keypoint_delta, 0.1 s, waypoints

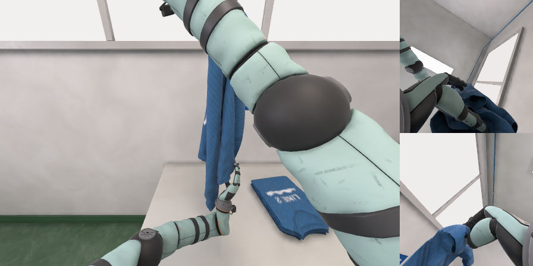R 76 -159 453, 58 44 68, 30 -90 32, 0, tips 10 29 105, 18 41 105, 3 42 107. L 124 365 443, -2 -46 89, -43 80 41, 80, tips 13 7 104, 18 -85 105, 3 -85 105. Base. Head 0 22. Camera 724, 0 41 91, 100 0 0

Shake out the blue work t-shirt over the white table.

R501500499499500502499500502t510543472i495471480m503481487 L504498512503494498499502501t500499500m500500500 B500500501 E500501
